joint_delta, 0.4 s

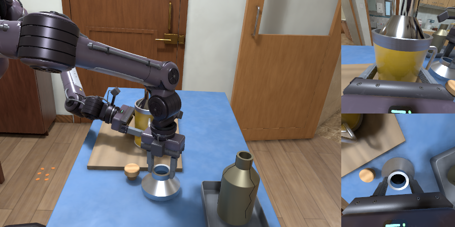R joints 96 29 -121 70 -64 14 -106, 580 -233 68, 0 0 -100, 85 -53 0, 55. L joints 42 29 -97 92 47 -32 -132, 574 -9 83, 92 -34 -21, -34 -94 0, 102. Torso joints 779. Base. Camera 450 -925 613, 18 87 -46, 98 -18 5

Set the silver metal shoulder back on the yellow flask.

R587507511549437538436490 L500500501500498499501490 B500500500
